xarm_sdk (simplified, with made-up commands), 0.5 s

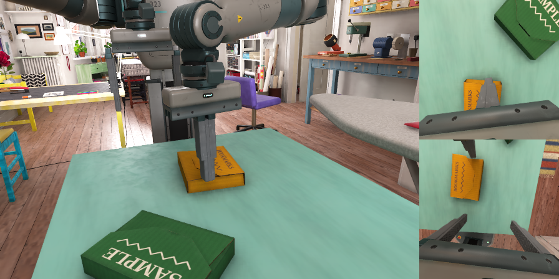R 484 -103 142, 1 0 -100, 5 -100 0, 128. L 691 -3 43, 0 2 -100, 24 -97 -3, 0. Base. Camera 1181 -85 280, -93 17 -33, 19 98 -4
right.set_servo_cartesian([483.6, -103.5, 142.5, -180.0, -0.4, 2.7])
right.set_gripper_position(849)
left.set_servo_cartesian([690.6, -2.9, 42.6, -178.6, -0.1, 13.8])
left.set_gripper_position(0)
base.move(0.0, 0.0, 0.0)

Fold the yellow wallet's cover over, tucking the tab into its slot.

right.set_servo_cartesian([483.5, -103.4, 142.3, -180.0, -0.4, 2.7])
left.set_servo_cartesian([689.4, 4.6, 37.2, -179.8, 0.1, 16.3])
